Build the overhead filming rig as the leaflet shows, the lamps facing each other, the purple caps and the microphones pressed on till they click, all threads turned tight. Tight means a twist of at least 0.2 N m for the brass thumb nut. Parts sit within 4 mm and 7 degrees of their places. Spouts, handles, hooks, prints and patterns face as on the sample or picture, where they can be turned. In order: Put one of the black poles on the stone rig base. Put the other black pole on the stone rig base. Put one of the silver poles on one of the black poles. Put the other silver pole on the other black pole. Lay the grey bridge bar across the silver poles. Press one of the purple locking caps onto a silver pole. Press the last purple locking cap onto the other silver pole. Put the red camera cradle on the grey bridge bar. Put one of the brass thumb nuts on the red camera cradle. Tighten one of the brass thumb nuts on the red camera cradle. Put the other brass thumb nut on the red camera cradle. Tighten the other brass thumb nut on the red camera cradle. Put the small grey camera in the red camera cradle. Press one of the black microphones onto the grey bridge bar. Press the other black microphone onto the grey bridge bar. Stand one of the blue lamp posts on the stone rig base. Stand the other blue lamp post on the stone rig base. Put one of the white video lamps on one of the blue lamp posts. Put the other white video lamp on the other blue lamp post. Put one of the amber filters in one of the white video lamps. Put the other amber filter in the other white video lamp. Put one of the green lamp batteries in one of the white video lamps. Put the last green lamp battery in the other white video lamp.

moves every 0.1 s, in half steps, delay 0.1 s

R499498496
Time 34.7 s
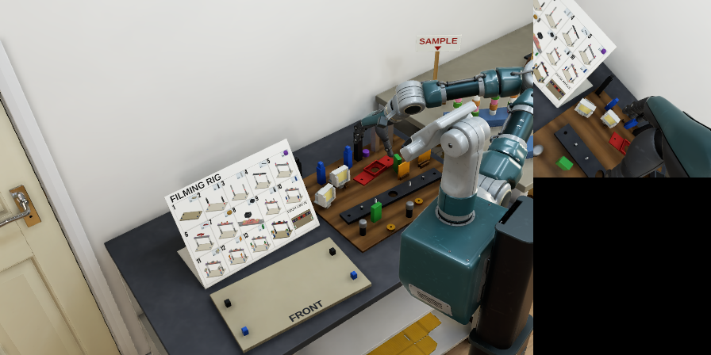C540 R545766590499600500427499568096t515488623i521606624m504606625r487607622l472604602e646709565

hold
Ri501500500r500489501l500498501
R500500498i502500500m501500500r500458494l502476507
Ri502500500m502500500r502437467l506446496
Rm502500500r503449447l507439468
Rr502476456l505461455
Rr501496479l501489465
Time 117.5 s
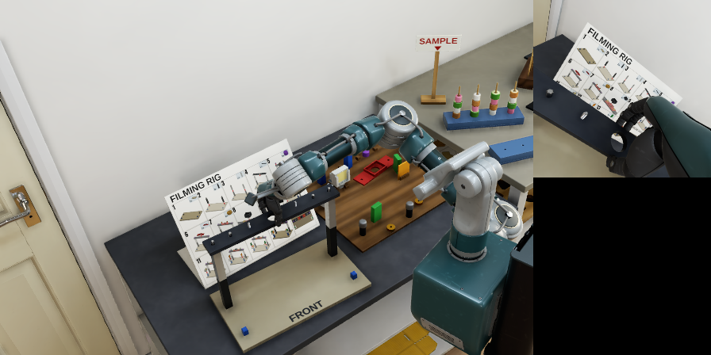C540 R470767526498600501453498588044t515517624i524576625m506576625r490543556l478542551e553721550

hold
hold
R500504498
R500502498t502527494i499486498m499488497
R501500496t500509499i500495500m500496500
R501498496t500499500i500501500m500501500
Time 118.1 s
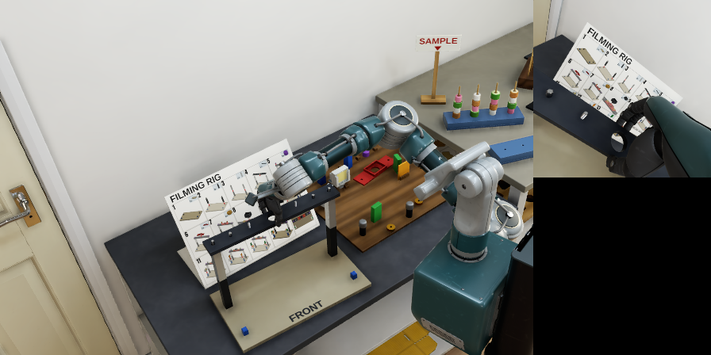C540 R470767526498600501453498588044t515517624i524576625m506576625r490543556l478542551e553721550

Rt500499500i500501500
R501498498t500499500i500502500m500502500
R501496498t500499500i500502500m500502500
R501492498t500494500i500506500m500506500r500499501l500499501
R501476496m500506500r500500503l501497503
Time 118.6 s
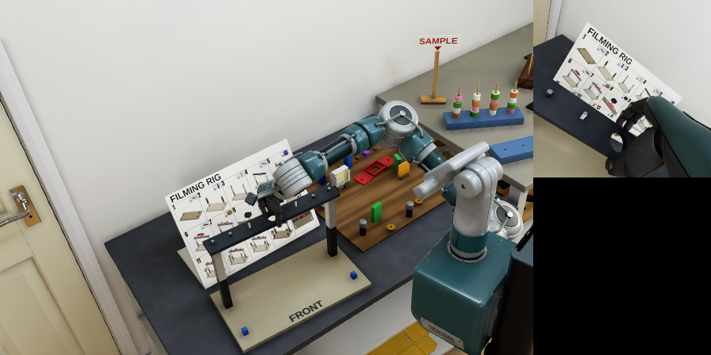C540 R471766526498600501453498588049t515514625i524579626m506579625r490543556l478542551e553721550

R501462498t500497500i500503500m500503500r500499504l500499504e506480490
R511462504r500499503l501498504
R526472514500496500500t500501500r500497504l501499505
R554480530500488500500r500498504
R579480547500480500500t500503500i500498500m500497500r500499505l500500504
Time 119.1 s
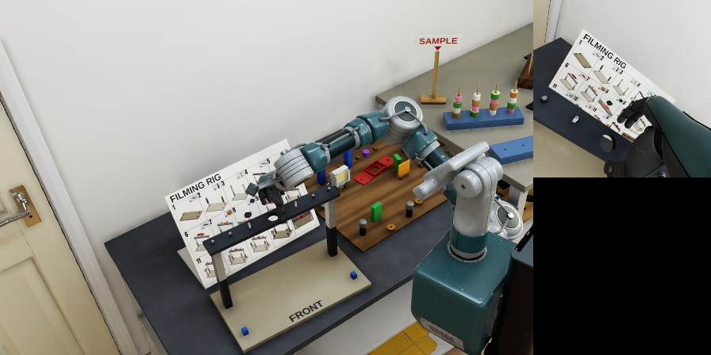C540 R473760527498600501452498588058t515510625i524583626m506583625r490541561l479539556e556717550

R595482555500474500500t500505500i500495500m500495500
R600486558500472500500m500495500l500500501e619518568
R600492558500470500500t500504500i500495500m500495500e627524560
R602498556502468500500t500504500i500495500m500495500
R602510556502468500500t500504500
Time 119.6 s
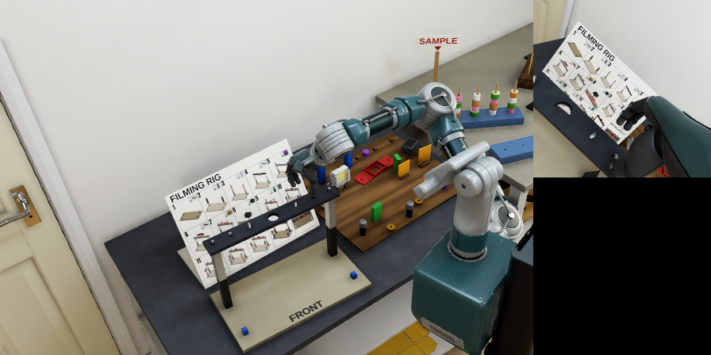C540 R495756542497600501434498575048t515515625i524578626m506578625r490540566l479539560e583720566

R601520554500468500500
R599530554500468498500t501512498i499493499m500494499r500501498l500500498
R597534553500468498500t500502500i500499500m500499500r500500501l501500500e634568511
R596540551502468500500t500499500i500501500m500501500r500500501
R596544549500468500500l500500501
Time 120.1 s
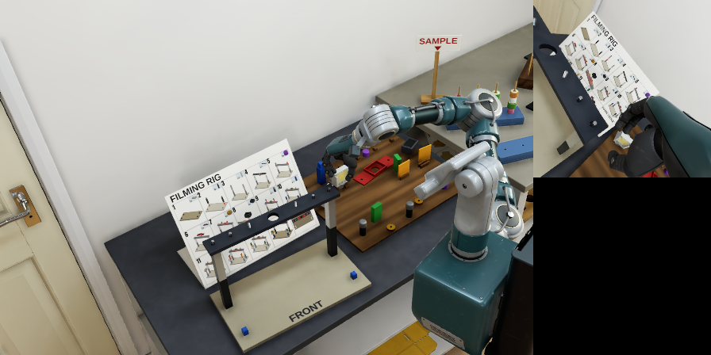C540 R521761556497600501416497554032t516524624i523571625m506571625r490540565l479539559e616736575

R596550547500468500500m500502500
R592554548500468500500
R591556546502468500500
R591558546502468500500
R591558546500468500500
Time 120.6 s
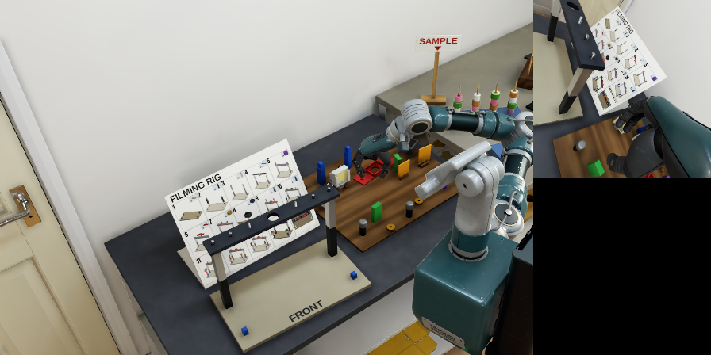C540 R544774569496600501404496529039t515520624i524574626m506574625r490540566l479539560e647753567

R589558547500468500500
R588558549500466500500
R588558551502466500500
R589558553502466500500
R589556553502466500500e526518469
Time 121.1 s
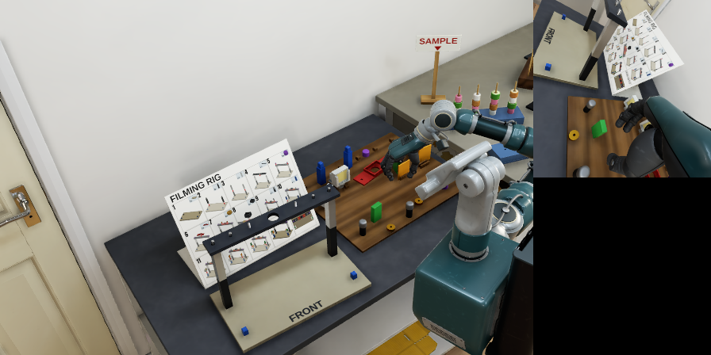C540 R567789582496600500400496501040t515520624i524574626m506574625r490540566l479539560e665762553

R585556554502466500500e512514483
R583556556502466500500e508510490
R582556559502466500500e497500503
R582558561500464500500e487498515
R581556563500464500500
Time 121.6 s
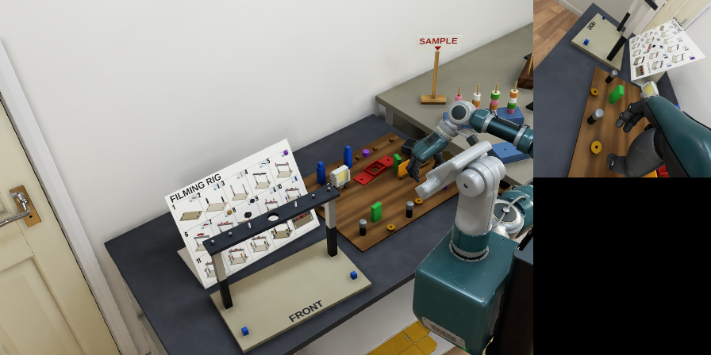C540 R589804597496600500404496473040t515520624i524574626m506574625r490540566l479539560e669765549

R578556562502466500500
R566552552502474500500
R552546539502480500500
R530536522
R513528509501496498500
